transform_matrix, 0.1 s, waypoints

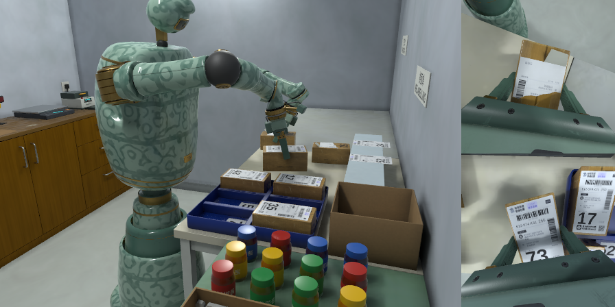R 492 65 121, 23 7 -97, 27 -96 -1, 82. L 381 398 80, -40 -5 -92, -12 99 0, 81. Base. Camera 737 -1071 475, -35 89 -30, 93 36 -2
right matrix: 0.935 0.267 0.235 0.492 0.257 -0.964 0.074 0.065 0.246 -0.009 -0.969 0.121; gripper: 0.082
left matrix: -0.910 -0.124 -0.397 0.381 -0.115 0.992 -0.047 0.398 0.400 0.003 -0.917 0.080; gripper: 0.081
base: 0.000 0.000 0.000

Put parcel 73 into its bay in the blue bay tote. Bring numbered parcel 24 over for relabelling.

right matrix: 0.935 0.269 0.232 0.472 0.259 -0.963 0.073 0.014 0.243 -0.008 -0.970 0.146; gripper: 0.077
left matrix: -0.907 -0.124 -0.403 0.382 -0.113 0.992 -0.050 0.398 0.406 0.001 -0.914 0.079; gripper: 0.075
